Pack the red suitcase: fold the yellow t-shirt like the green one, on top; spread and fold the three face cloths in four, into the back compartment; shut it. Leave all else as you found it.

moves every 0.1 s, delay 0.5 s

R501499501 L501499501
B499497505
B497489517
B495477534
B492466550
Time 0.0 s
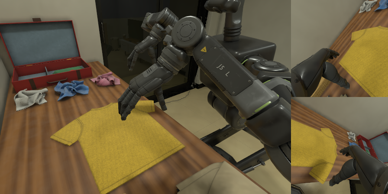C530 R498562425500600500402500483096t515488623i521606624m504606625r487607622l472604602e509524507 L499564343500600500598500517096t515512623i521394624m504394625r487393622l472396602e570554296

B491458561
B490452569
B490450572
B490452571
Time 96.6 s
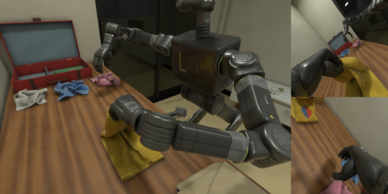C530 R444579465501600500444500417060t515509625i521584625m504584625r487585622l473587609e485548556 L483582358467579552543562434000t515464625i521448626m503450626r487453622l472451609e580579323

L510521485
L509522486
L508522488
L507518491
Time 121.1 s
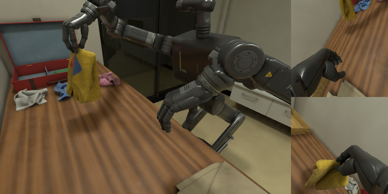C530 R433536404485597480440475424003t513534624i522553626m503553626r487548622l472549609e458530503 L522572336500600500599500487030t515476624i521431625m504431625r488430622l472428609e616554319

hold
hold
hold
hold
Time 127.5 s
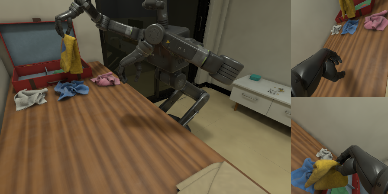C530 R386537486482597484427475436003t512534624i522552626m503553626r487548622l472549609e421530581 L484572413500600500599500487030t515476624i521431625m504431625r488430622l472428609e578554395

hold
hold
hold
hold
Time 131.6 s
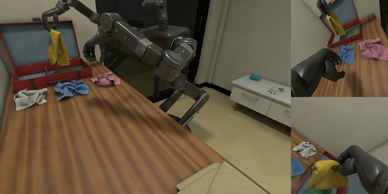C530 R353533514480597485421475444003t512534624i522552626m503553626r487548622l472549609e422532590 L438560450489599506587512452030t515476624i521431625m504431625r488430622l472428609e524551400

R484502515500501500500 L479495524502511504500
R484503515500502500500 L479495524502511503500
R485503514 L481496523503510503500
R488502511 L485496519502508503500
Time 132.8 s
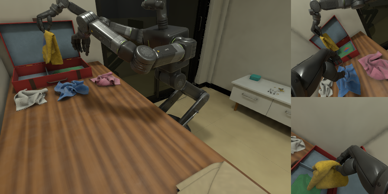C530 R336537529480597486418475448003t512534624i522552626m503553626r487548622l472549609e421534588 L415557475485597518562524425030t515476624i521431625m504431625r488430622l472428609e499551419

R503498498 L503498499
Re500497499
hold
R502497500
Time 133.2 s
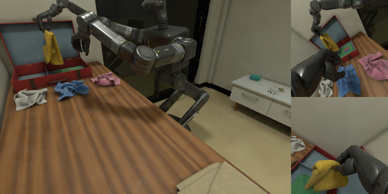C530 R336537529480597486418475448003t512534624i522552626m503553626r487548622l472549609e421534588 L415557475485597518562524425030t515476624i521431625m504431625r488430622l472428609e499552419

hold
hold
hold
hold
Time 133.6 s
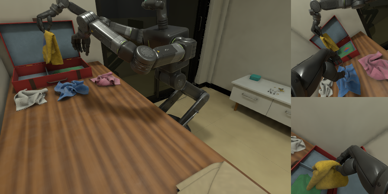C530 R336537529480597486418475448003t512534624i522552626m503553626r487548622l472549609e421534588 L416557475485597518562524425030t515476624i521431625m504431625r488430622l472428609e499552419

hold
hold
hold
hold
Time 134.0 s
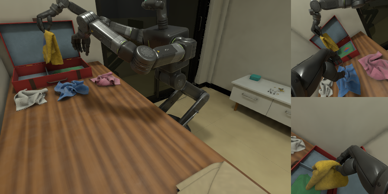C530 R336537529480597486418475448003t512534624i522552626m503553626r487548622l472549609e421533588 L416557475485597518562524425030t515476624i521431625m504431625r488430622l472428609e499552419

hold
hold
hold
R502499500
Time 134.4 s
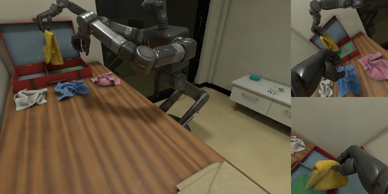C530 R336537529480597486418475448003t512534624i522552626m503553626r487548622l472549609e421533588 L416557475485597518562524425030t515476624i521431625m504431625r488430622l472428609e499552419

R505500502502500498500
R508501503503500496500
R512503505505500493500
R514505506506500490500
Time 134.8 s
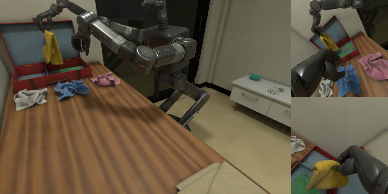C530 R336537529480597486418475448003t512534624i522552626m503553626r487548622l472549609e421533588 L416557475485597518562524425030t515476624i521431625m504431625r488430622l472428609e499552419

R516505507507500489500
R516505507507500489500
R516506508507500490500
R516507508507500489500
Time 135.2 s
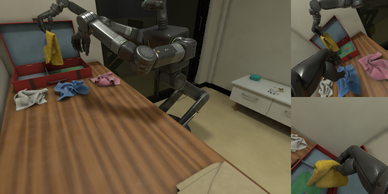C530 R338538530483598489418480447003t512534624i522552626m503553626r487548622l472549609e421533588 L416557475485597518562524425030t515476624i521431625m504431625r488430622l472428609e499552419

R516506508507500489500
R516506507507500489500
R516506507508500490500
R516507507508500490500
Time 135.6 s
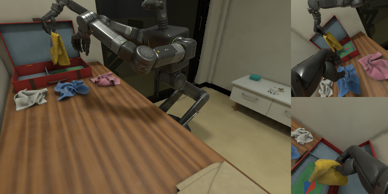C530 R344541533498600498416497446003t512534624i522552626m503553626r487548622l472549609e421531586 L416557474485597518562524425030t515476624i521431625m504431625r488430622l472428609e499552419

R516506508507500489500
R516507508507500489500
R516507508507500489500
R516507507507500490500
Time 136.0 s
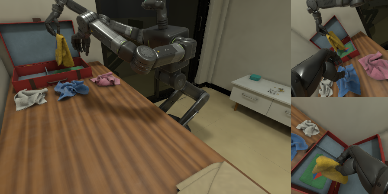C530 R350544537512599507417514447003t512534624i522552626m503553626r487548622l472549609e421529584 L416557475485597518562524425030t515476624i521431625m504431625r488430622l472428609e499552419

R513505506506500491500
R510503504504500494500
hold
R504499501501500499500
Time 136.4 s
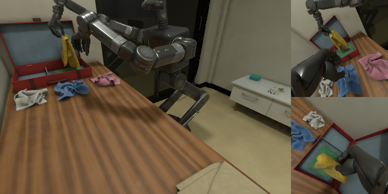C530 R356547540526595516420531449003t512534624i522552626m503553626r487548622l472549609e421529581 L416557475485597518562524425030t515476624i521431625m504431625r488430622l472428609e499552419

R502498500
hold
hold
hold
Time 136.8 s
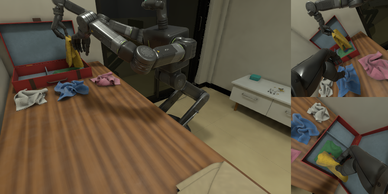C530 R360549543536591523424542451003t513534624i522552626m503553626r487548622l472549609e421528579 L416557475485597518562524425030t515476624i521431625m504431625r488430622l472428609e499552419

hold
hold
hold
hold
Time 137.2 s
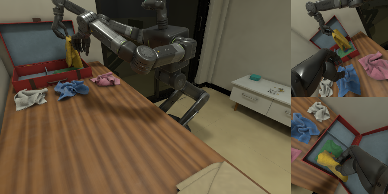C530 R361549543537590523424544451003t513534624i522552626m503553626r487548622l472549609e421528579 L416557475485597518562524425030t515476624i521431625m504431625r488430622l472428609e499552419

hold
R502499500
hold
hold
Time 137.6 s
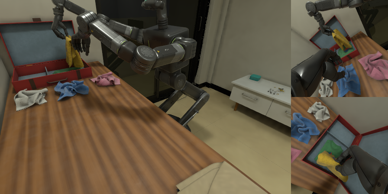C530 R361549543537590523424543451003t513534624i522552626m503553626r487548622l472549609e421528579 L416557475485597518562524425030t515476624i521431625m504431625r488430622l472428609e499552419

hold
hold
hold
hold
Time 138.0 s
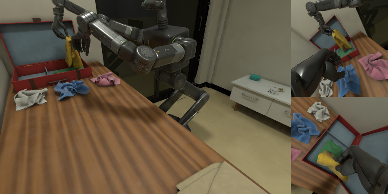C530 R361549543537590523424543451003t513534624i522552626m503553626r487548622l472549609e421528579 L416557475485597518562524425030t515476624i521431625m504431625r488430622l472428609e499552419

hold
hold
hold
hold
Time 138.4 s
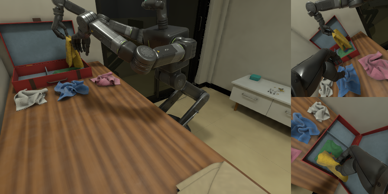C530 R361549543537590523424543451003t513534624i522552626m503553626r487548622l472549609e421529579 L416557475485597518562524425030t515476624i521431625m504431625r488430622l472428609e499552419

hold
hold
B502500500
B510500500
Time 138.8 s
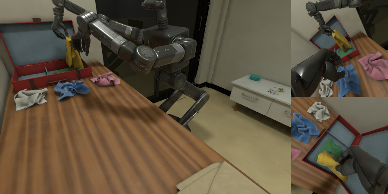C530 R361549543537590523424543451003t513534624i522552626m503553626r487548622l472549609e421529579 L416557475485597518562524425030t515476624i521431625m504431625r488430622l472428609e499552419

B523500500
L499501498501500500500 B536500500
B544500500
B545500500
B539500500
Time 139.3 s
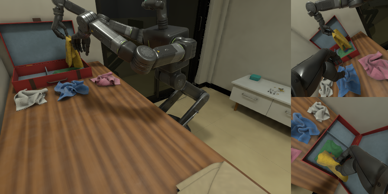C530 R361549543537590523424543451003t513534624i522552626m503553626r487548622l472549609e421529579 L415556474485597518562524425030t515476624i521431625m504431625r488430622l472428609e499552419

B527500500
B511500499
hold
hold
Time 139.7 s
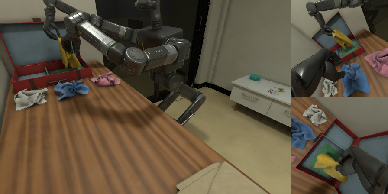C530 R348550534537590523424544451003t513534624i522552626m503553626r487548622l472549609e410529572 L402557466485597519562524426030t515476624i521431625m504431625r488430622l472428609e488552412

hold
hold
hold
hold
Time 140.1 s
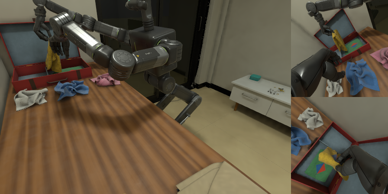C530 R339549529537590523424544452003t513534624i522552626m503553626r487548622l472549609e400528566 L394557461485597519562524425030t515476624i521431625m504431625r488430622l472428609e478552405

hold
hold
hold
L501499499
